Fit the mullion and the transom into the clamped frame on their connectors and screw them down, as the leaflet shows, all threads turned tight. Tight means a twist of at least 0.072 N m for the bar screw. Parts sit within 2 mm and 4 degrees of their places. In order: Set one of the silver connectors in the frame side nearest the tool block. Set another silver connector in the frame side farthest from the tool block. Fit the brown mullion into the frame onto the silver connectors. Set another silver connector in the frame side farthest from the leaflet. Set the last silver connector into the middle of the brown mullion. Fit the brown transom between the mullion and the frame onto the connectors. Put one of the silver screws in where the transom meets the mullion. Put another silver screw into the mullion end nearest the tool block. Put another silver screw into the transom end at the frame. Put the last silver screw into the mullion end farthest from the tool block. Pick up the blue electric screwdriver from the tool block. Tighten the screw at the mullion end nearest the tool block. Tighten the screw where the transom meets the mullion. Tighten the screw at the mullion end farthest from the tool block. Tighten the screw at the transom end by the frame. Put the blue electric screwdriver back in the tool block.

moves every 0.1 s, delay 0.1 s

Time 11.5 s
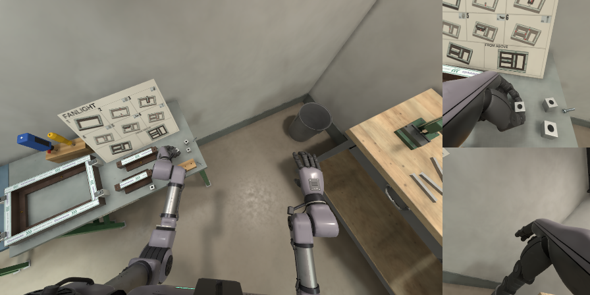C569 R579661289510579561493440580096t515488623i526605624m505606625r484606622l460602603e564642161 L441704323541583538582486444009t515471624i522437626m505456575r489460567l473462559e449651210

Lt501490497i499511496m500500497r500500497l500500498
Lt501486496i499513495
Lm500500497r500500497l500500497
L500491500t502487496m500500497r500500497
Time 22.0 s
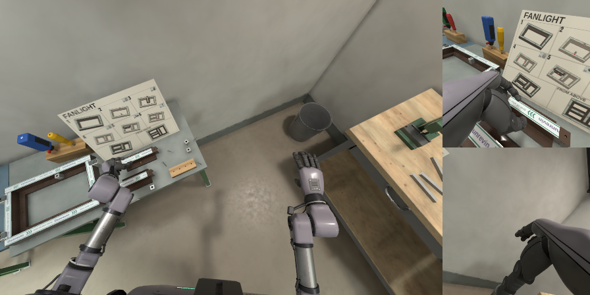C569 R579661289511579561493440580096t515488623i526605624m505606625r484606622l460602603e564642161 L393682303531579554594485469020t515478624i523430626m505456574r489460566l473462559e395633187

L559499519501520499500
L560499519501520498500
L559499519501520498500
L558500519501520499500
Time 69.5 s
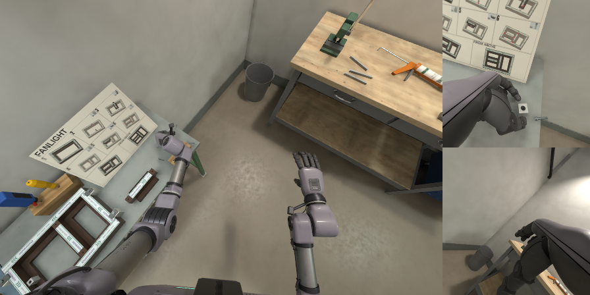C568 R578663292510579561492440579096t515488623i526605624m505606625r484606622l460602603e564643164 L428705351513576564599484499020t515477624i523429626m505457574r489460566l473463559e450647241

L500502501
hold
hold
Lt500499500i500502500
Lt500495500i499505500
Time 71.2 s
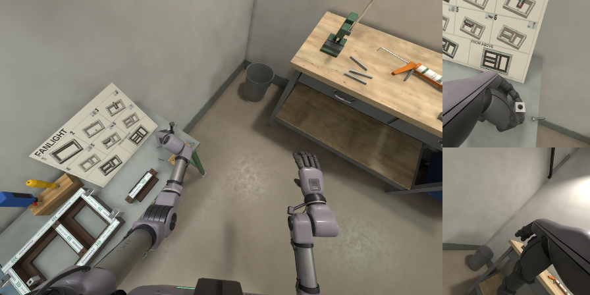C568 R578663292510579561492440580096t515488623i526605624m505606625r484606622l460602603e564643164 L428703352513576564599484499006t514469624i522439625m505456570r489459562l473463556e450647243

L500464500m500500497r500500497l500500498
L500465500
L500474501m500500497r500499497l500499498
L500485501
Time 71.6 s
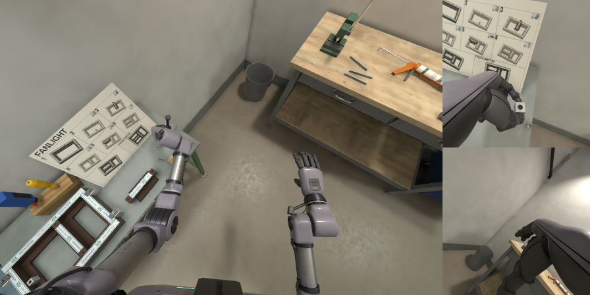C568 R578663292510579561492440579096t515488623i526605624m505606625r484606622l460602603e565643164 L428689352514576564599483499006t514469624i522439625m505456567r488459558l473463554e451647240

hold
L500499500501500500500t504486496i499514495m500499498r500499499l500499499
hold
hold
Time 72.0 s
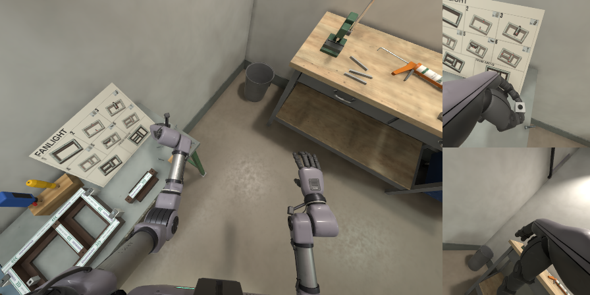C568 R578663292510579561492440579096t515488623i526605624m505606625r484606622l460602603e564643164 L428686353514575564599483499007t514469624i522439625m505456564r488458557l473461552e452647240

Lr500499499l500499499 B499500501
B497500508
B492499521
B487498536
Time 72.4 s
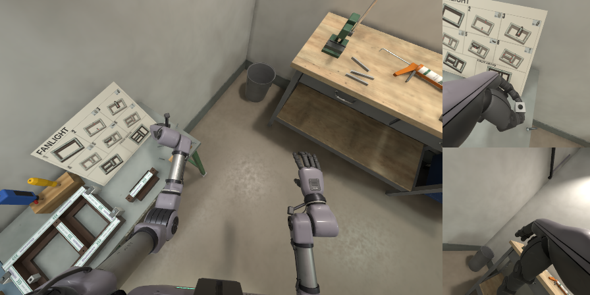C569 R577661292510579561492440579096t515488623i526605624m505606625r484606622l460602603e563642164 L427685353514575564599483498007t514469624i522439625m505455563r488457556l472460551e451646241

B482498549
B478497559
B475496566
B474496570
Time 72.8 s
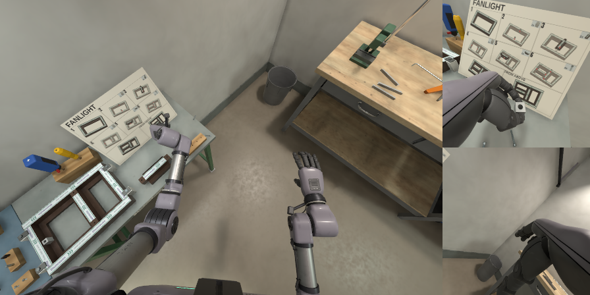C568 R574663293509579561491440579096t515488623i526605624m505606625r484606622l460602603e560644164 L423686352513575565599483499007t514469624i522439625m505455563r488457555l472460551e449648242

B474496571
B475496568
B477496564
B480497554
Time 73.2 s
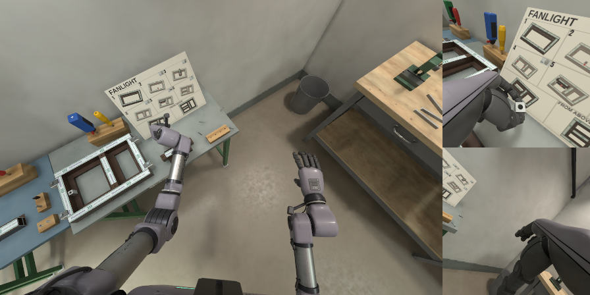C569 R574663290509579561491440579096t515488623i526605624m505606625r484606622l460602603e562644162 L423687349513575565599483500007t514469624i522439625m505455563r488457555l472460551e450648239

L501500501 B484498544
B489499531
B495499515
hold
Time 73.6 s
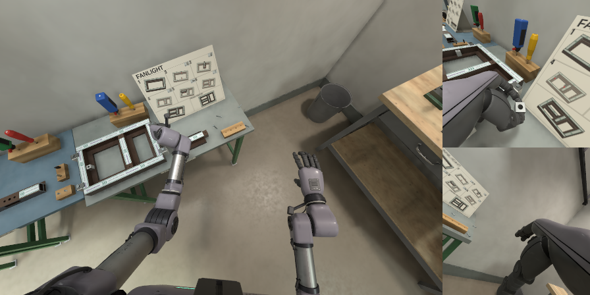C569 R578658292510579560493440580096t515488623i526605624m505606625r484606622l460602603e563639165 L428682354514575564599483498007t514469624i522439625m505455563r488457555l472460551e452643242

hold
hold
hold
hold
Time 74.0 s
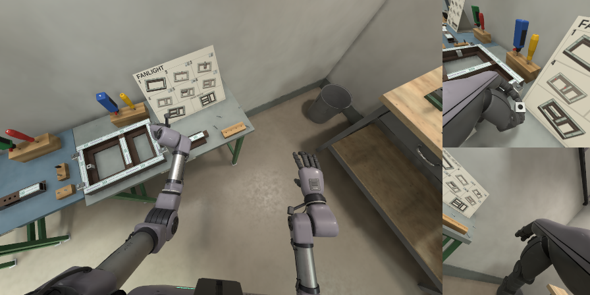C569 R578658292510579561493440580096t515488623i526605624m505606625r484606622l460602603e563639165 L429682355514575564599484497007t514469624i522439625m505455563r488457555l472460551e452643242

L498500499500501500500
L486499493500505500500
L471498485500510500500
L456497477500515500500
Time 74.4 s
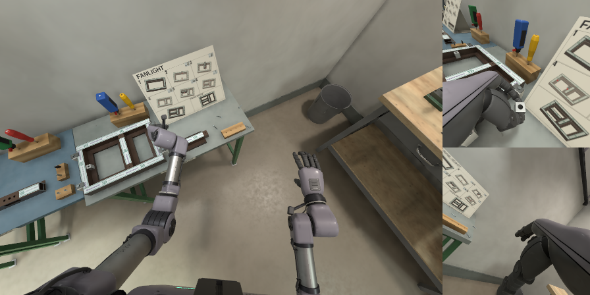C569 R577663290510579561493440580096t515488623i526605624m505606625r484606622l460602603e562644162 L424687350517575563598483493007t514469624i522439625m505455563r488457555l472460551e448649237

L448497473500519500500
L447496473500520500500
L449495474500519500500
L450495474500519500500
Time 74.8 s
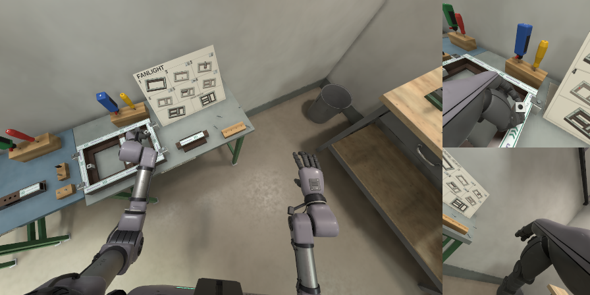C569 R579658292510579561493440580096t515488623i526605624m505606625r484606622l460602603e564638165 L404680342534575556592484465007t514469624i522439625m505455563r488457555l472460551e424645226

L451496475500519500500
L456496477500517500500
L460497480499515500500
L465498482499513499500
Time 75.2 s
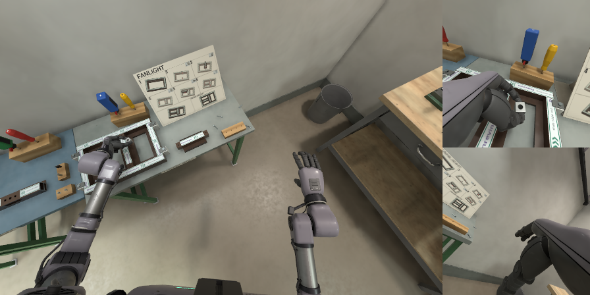C569 R579658292510579561493440580096t515488623i526605624m505606625r484606622l460602603e564638165 L384678331548576545580484442007t514469624i522439625m505455563r488457555l472460551e392632214

L469498485500511499500
L470498485500511500500
L471499485500510500500
L473500486499510500500
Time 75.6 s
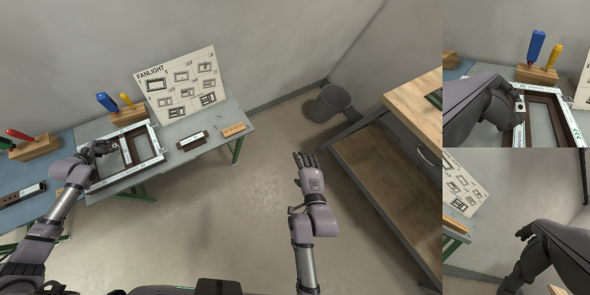C569 R578658292510579561493440580096t515488623i526605624m505606625r484606622l460602603e564638165 L371677324555575536568484429007t514469624i522439625m505455563r488457555l472460551e375616210

L475504487499510500500
L482516492500507500500
L490527496
L498531498
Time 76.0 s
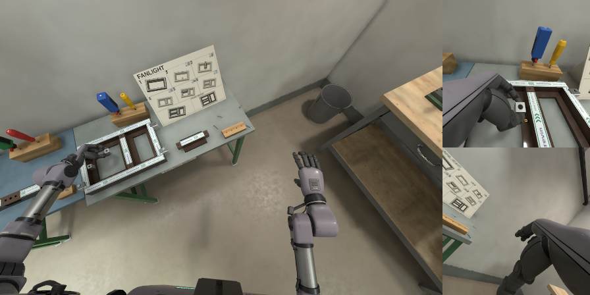C569 R578663290510579561492440580096t515488623i526605624m505606625r484606622l460602603e564643163 L361687316559575530560484422007t514469624i522439625m505455563r488457555l472460551e370612210

L500527499
L500516500
hold
hold
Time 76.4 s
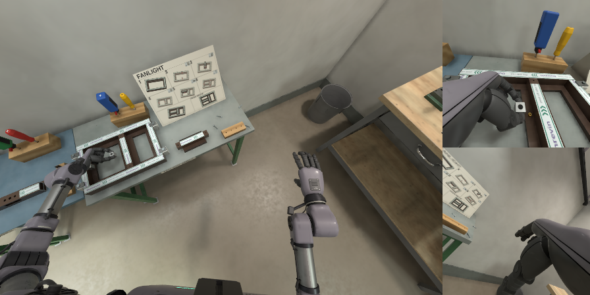C569 R579658292511579561493440580096t515488623i526605624m505606625r484606622l460602603e563639165 L361691319559575529560484421007t514469624i522439625m505455563r488457555l472460551e376616217

hold
hold
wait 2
L501500501
hold
